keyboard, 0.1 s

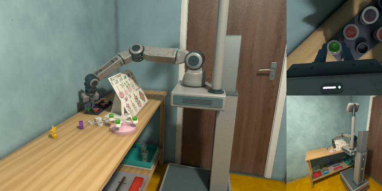R -381 488 1420, -23 93 29, 78 0 62, 38. Base. Camera 525, 0 27 96, 100 0 0

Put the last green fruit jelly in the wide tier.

> a2 r13 s5 q1 x2
